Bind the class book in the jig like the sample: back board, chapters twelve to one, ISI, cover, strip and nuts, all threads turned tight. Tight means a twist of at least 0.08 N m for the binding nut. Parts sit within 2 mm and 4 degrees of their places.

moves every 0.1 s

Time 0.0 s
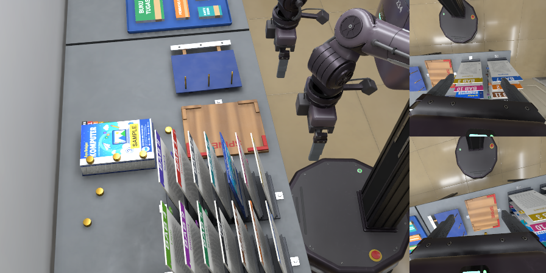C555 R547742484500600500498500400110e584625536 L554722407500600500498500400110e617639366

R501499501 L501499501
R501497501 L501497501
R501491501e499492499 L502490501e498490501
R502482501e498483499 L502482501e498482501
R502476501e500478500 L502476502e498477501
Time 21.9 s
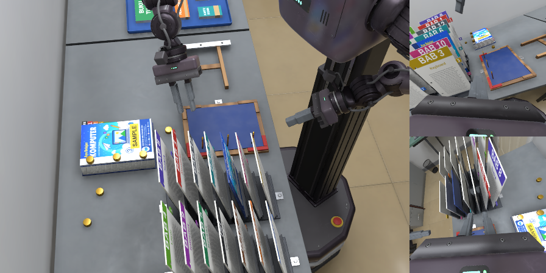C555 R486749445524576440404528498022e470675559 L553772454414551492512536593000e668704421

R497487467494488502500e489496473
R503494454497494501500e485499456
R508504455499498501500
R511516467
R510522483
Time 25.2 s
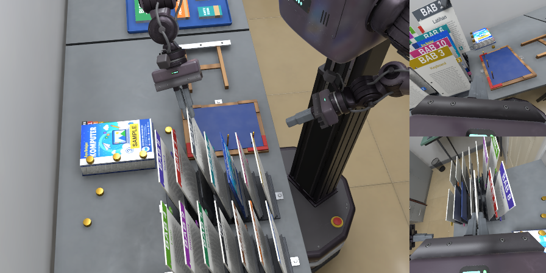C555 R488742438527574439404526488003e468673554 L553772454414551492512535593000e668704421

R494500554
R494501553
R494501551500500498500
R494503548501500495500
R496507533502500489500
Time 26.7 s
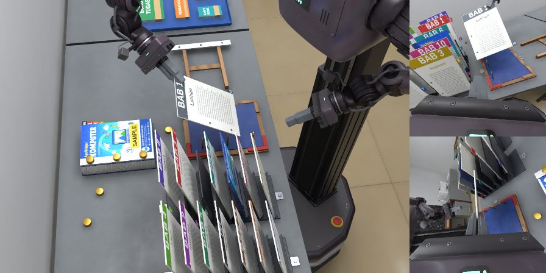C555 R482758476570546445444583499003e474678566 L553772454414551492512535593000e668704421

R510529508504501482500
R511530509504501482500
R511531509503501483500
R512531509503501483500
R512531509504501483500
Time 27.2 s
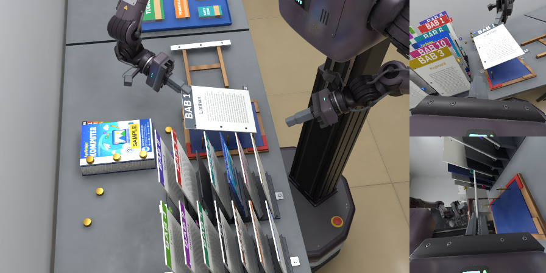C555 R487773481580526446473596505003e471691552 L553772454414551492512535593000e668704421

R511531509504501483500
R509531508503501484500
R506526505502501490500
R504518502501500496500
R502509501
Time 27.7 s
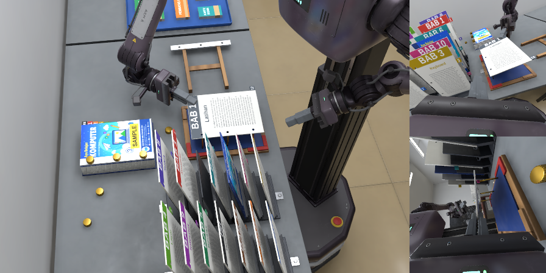C555 R491790484584507446499599510003e474707537 L553772454414551492512535593000e668704421

hold
hold
R501499500
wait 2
R501499499
hold
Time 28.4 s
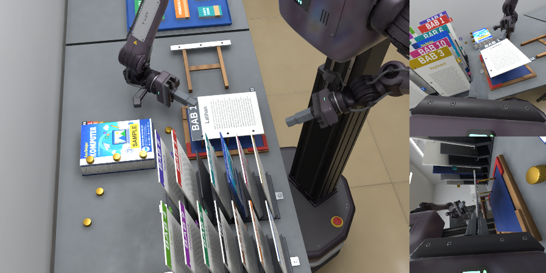C555 R491791484584507446499599510003e475708536 L553772454414551492512535593000e668704421

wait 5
R502500501
R503501501
R502503501
R501504500
R501506499503500500500
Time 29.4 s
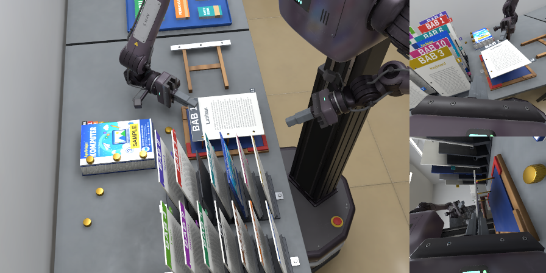C555 R491793484584507446499599510003e475709535 L553772454414551492512535593000e668704421

R501508499505500502500
R502510499507500503500
R502511499508500503500
R501510498507500503500
R501507498505499502500
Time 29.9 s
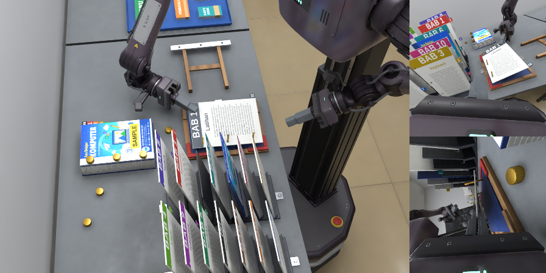C555 R491798484583517448494597523003e475710535 L553772454414551492512535593000e668704421

R501503499503499501500
hold
hold
R501499501500500500519
hold
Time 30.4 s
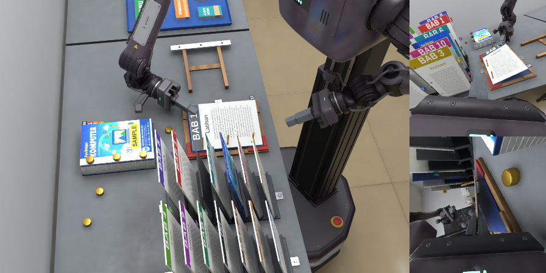C555 R492799483584520449493596526003e475710534 L553772454414551492512535593000e668704421

hold
hold
hold
hold
R500499500
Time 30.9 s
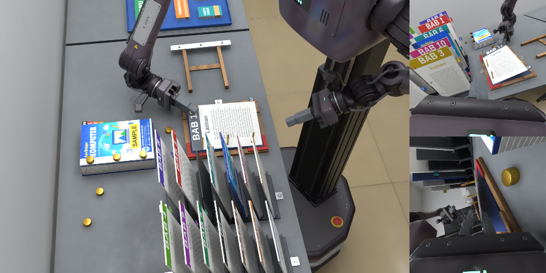C555 R491799484584520449493596526022e475710534 L553772454414551492512535593000e668704421

R494498504
R486495509
R475491516500500501500
R467485520499500503500
R473473516498500509500
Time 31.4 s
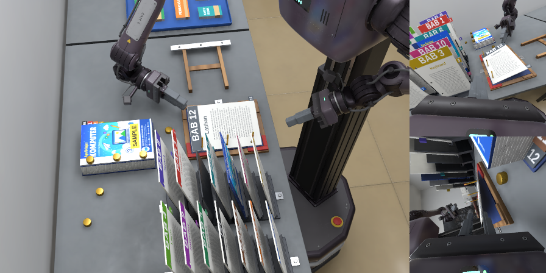C555 R481796490583521449491596525022e473706534 L553772454414551492512535593000e668704421

R487463506498500514500
R502466493496499517500
R513474482495497517500
R517478476494496517500
R518479474494497518500
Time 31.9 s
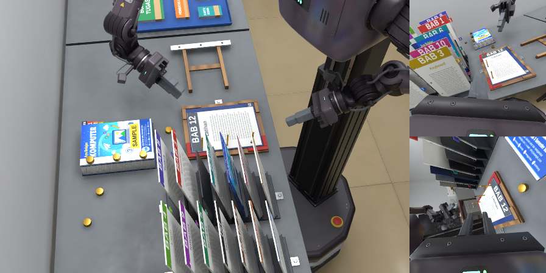C555 R481780485575541449462591517022e470687554 L553772454414551492512536593000e668704421

R517480475494497518500
R517480476494497517500
R518480475494497517500
R517479475494497518500
R517479475494498518500
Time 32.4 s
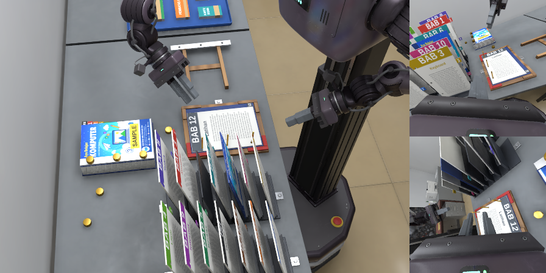C555 R490769471561559447432573505022e474680565 L553772454414551492512536593000e668704421

R517480475494498517500
R517480475494497517500
R516480475495497517500
R516479474495497517500
R517479471494497517500
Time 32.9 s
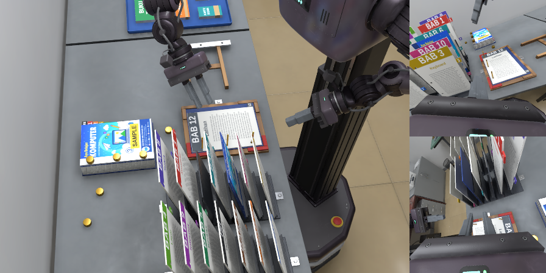C555 R499758457542571443412547494022e474677565 L553772454414551492512535593000e668704421

R517481463494498516500
R516484455495498514500
R513488449497498509500
R511494447499499505500e483502444
R510497446499500502500
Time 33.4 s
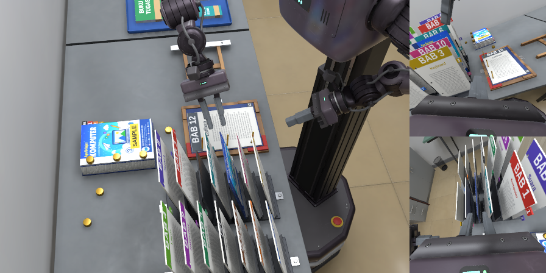C555 R506751432528574439404527488022e465679543 L553772454414551491512535593000e668704421

R509498447
R508499448
R508500449
R508499448
R508499447
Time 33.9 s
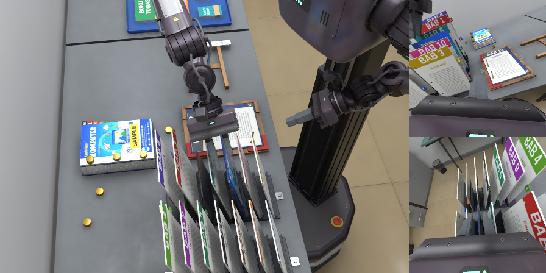C555 R509751405528574439404526488022e465682513 L553772454414551492512535593000e668704421

R508499447
R508502451
R508512463
R509521477
R507522492
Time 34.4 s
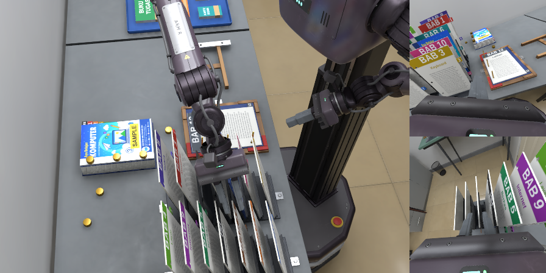C555 R515756378528574439404526488022e474685491 L553772453414551492512535593000e668704421

R504517500
R501510503
hold
hold
hold
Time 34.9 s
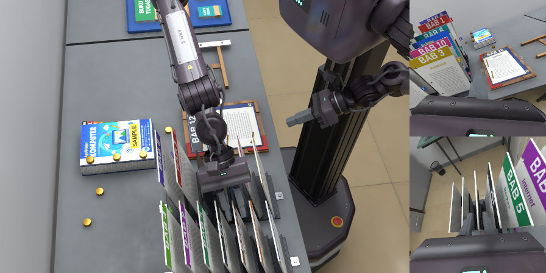C555 R516761377528574439404526488022e476688490 L553772454414551492512535593000e668704421

hold
hold
R500499503
hold
hold
R500499502
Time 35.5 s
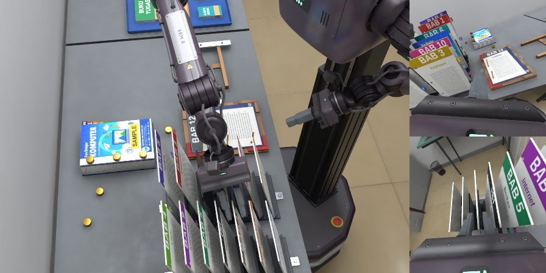C555 R516761378528574439404526488022e476688490 L553772454414551492512535593000e668704421

hold
R500499502500500500478
hold
R500499501
hold
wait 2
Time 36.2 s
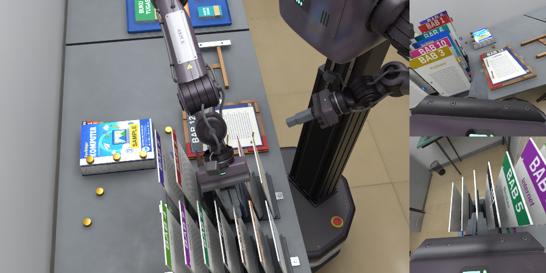C555 R515761378528574439404526488003e476688490 L553772453414551492512535593000e668704421

R500498502
R499492501
R497486501
R496484501
R496485501
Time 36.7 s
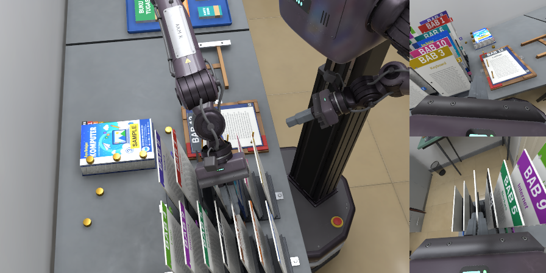C555 R514755378528574439404526488003e475686490 L553772453414551492512535593000e668704421

R498490501
R500495501
hold
hold
R504492503e499493499
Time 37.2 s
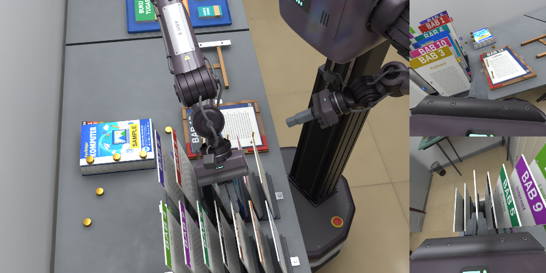C555 R514753378528574439404526488003e474685491 L553772453414551492512535593000e668704421

R507483506
R501473517
R493468530
R490476543
R491490552
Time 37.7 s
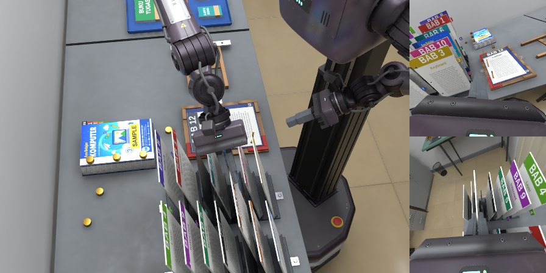C555 R513741389527574439404526488003e468678502 L553772453414550492512535593000e668704421

R493498556
R493500556
R494500556
R494500555
R494501555
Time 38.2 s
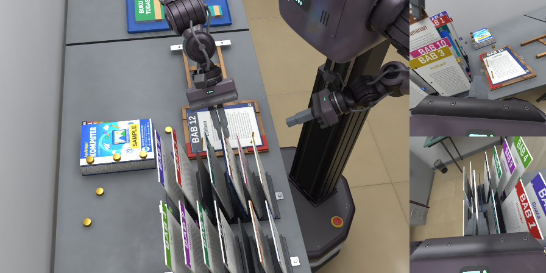C555 R508741422528574438404526488003e463677531 L553772454414551492512535593000e668704421

R493501556
R492501556499497500500e514493560
R490501555499495500500e520492561
R488501554499494499500e526494559
R487502553499494499500e531492556
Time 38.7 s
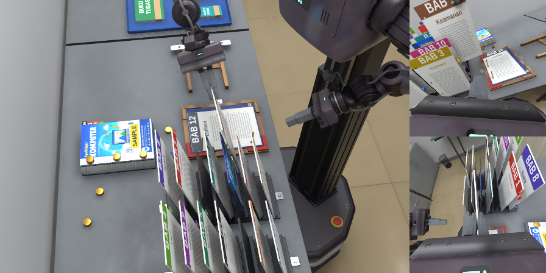C555 R503742453532573439405526481003e473674565 L553772454414551492512535593000e668704421

R487503552498494499500
R487503549499494497500
R487508536502497491500
R488511519504500485500
R489513508506502482500 L500500499
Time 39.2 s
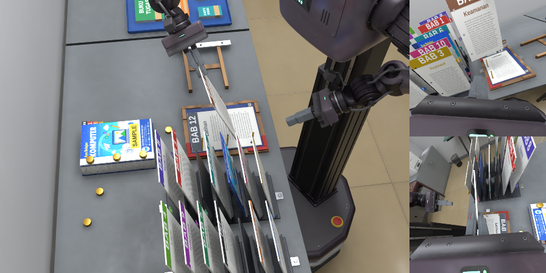C555 R496745472547567443412542477003e485672581 L553772454414551492512536593000e668704421

R489513503506502482500
R490512503506502483500
R492512504506503483500
R493512505505503483500
R493513505505502483500
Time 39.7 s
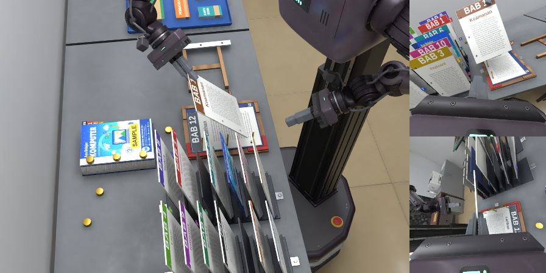C555 R490753474566553447431571487003e478676572 L553772454414551492512536593000e668704421

R494517506506502483500
R497521506506502482500
R500525507505502482500
R503528509505503483500
R504529510506503483500
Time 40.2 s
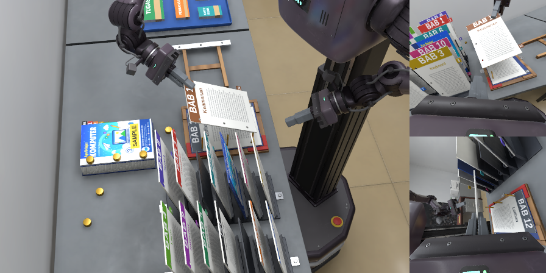C555 R489766478578534448459591498003e472684561 L553772454414551492512535593000e668704421

R505530510506502483500
R504531509505502483500
R504531509505502483500
R504531508506502483500
R503530508505502484500
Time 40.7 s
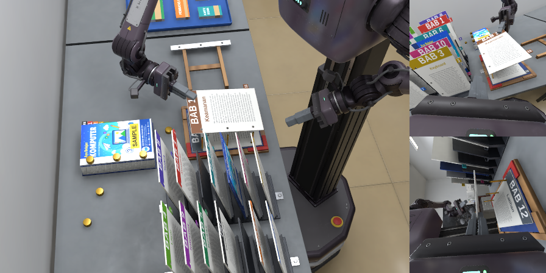C555 R491784483584511447492599509003e471699544 L553772454414551492512535593000e668704421

R503526506503502490500
R502519502502501496500
R501510501
hold
hold
R501499500
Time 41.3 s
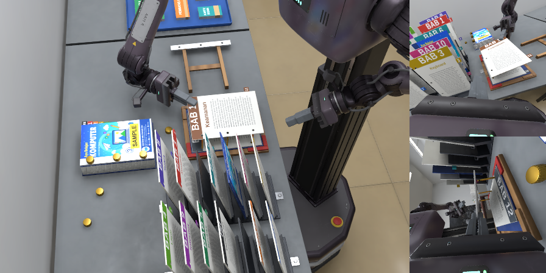C555 R491791484584507447498599511003e474708535 L553772454414551492512535593000e668704421

hold
hold
R501499499
hold
R502499499
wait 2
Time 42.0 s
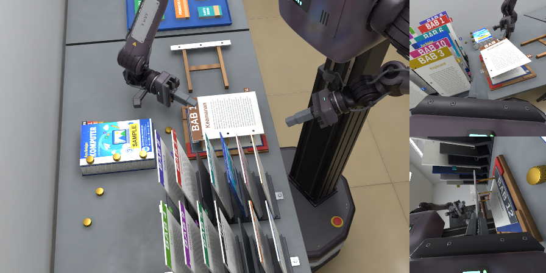C555 R491791484584507447498599511003e474708535 L553772454414551492512535593000e668704421

hold
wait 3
R501500500499500499500
R501501500
R502503501500500499500
R502505500501500500500
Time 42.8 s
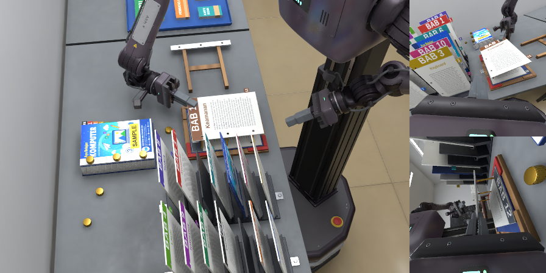C555 R491792484584506446500599511003e475710534 L553772454414551492512535593000e668704421

R501506500503500501500
R501507499505500502500
R501508499506500503500
R501509498507499503500
R501508498507499503500
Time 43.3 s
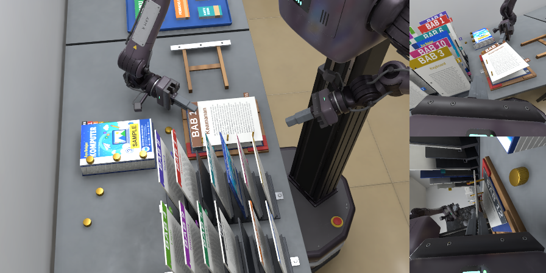C555 R491797483584516448495598521003e475710533 L553772454414551492512535593000e668704421

R501507499506500503500
hold
R501501500
hold
hold
R501499500500500500519
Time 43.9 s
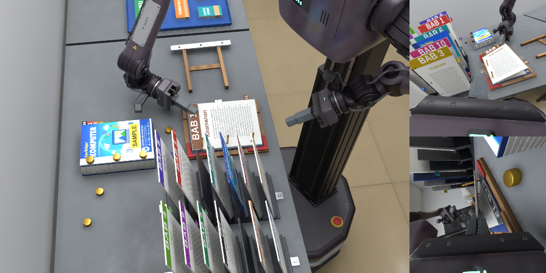C555 R491799483584519449493596525003e475710533 L553772454414551492512535593000e668704421

hold
hold
hold
hold
hold
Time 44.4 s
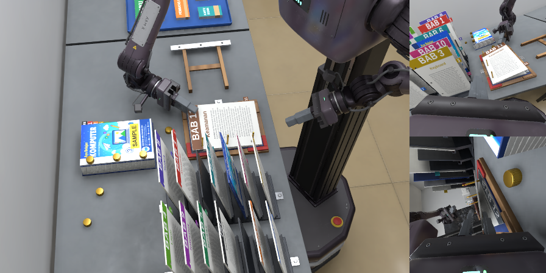C555 R491799483584519449493596525022e475710533 L553772454414551492512535593000e668704421

R500499501
R494497505
R485495509
R474490516500500501500
R467484520500500503500
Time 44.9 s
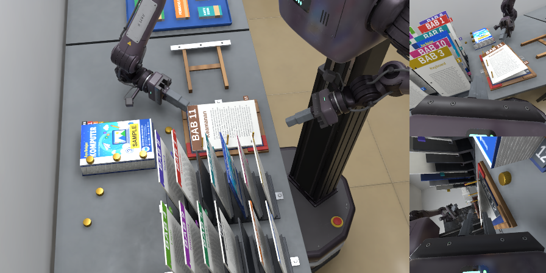C555 R482796488583520449492596525022e474708533 L553772454414551492512535593000e668704421

R474474515499500508500
R488465506497499513500
R505467494496498517500
R518475483495497518500
R523479477494497518500
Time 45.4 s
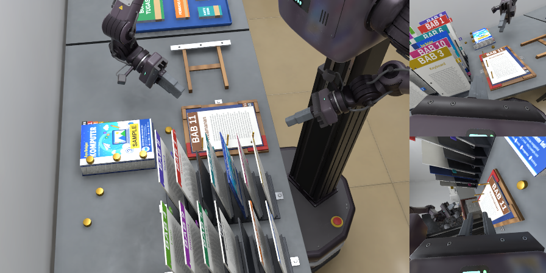C555 R482781486576540449465592518022e470690551 L553772454414551492512536593000e668704421

R523481475494497518500
R523482475494497518500
R523481475494497517500
R523481476494497517500
R523481476494497518500
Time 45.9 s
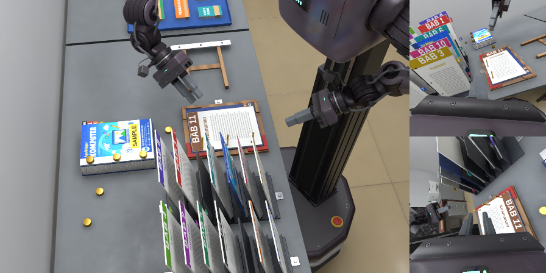C555 R493771473563558448435576506022e474683565 L553772454414551492512535593000e668704421

R523481476494497518500
R523481476494497517500
R523481476494498517500
R522481475494498518500
R522481476494497518500
